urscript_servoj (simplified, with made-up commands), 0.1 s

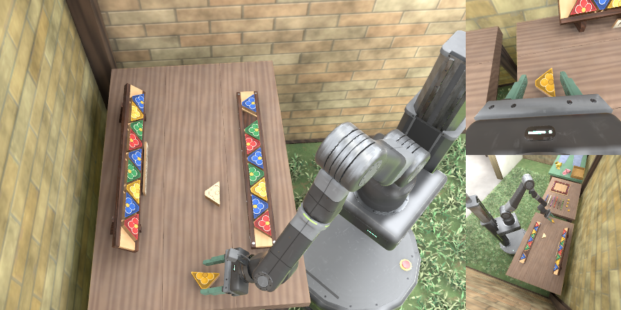R joints 5 50 92 80 -36 131, 606 -192 54, 53 -63 -58, -76 -64 0, 68. Torso joints 420. Base. Camera 845 130 1264, -39 -37 -84, -68 73 0
servoj([0.0958, 0.8712, 1.5983, 1.4023, -0.6203, 2.2885])
rq_move(97)
set_torso([0.420])
set_base([0.000, 0.000, 0.0000])

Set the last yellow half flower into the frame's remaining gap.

servoj([0.0962, 0.8927, 1.5933, 1.3794, -0.6237, 2.3167])
